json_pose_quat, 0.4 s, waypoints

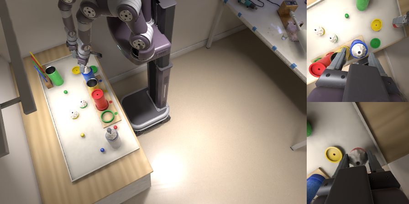R 394 -331 889, 17 -6 -98, -38 -92 -1, 56. L 371 -49 1045, 24 -18 -95, -59 -80 0, 70. Base. Camera 362 883 2101, -22 -42 -88, -89 46 0
{"right": {"position": [0.394, -0.331, 0.889], "rotation": [0.014, 0.977, -0.195, 0.090], "gripper": 0.056}, "left": {"position": [0.371, -0.049, 1.045], "rotation": [0.048, 0.939, -0.309, 0.143], "gripper": 0.070}, "base": [0.000, 0.000, 0.000]}

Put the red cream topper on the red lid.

{"right": {"position": [0.423, -0.246, 0.982], "rotation": [0.003, 0.994, -0.072, 0.088], "gripper": 0.052}, "left": {"position": [0.364, 0.056, 1.084], "rotation": [0.033, 0.979, -0.157, 0.126]}}
